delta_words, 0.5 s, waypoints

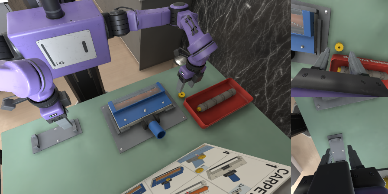R -248 477 224, 0 100 0, 48 0 -88, 47. L 203 522 413, 0 100 0, 88 0 48, 54. Base. Camera 599, 4 83 56, 100 -5 0

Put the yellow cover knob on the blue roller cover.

R right 0 L down 19 near 1 close 8 B500500500
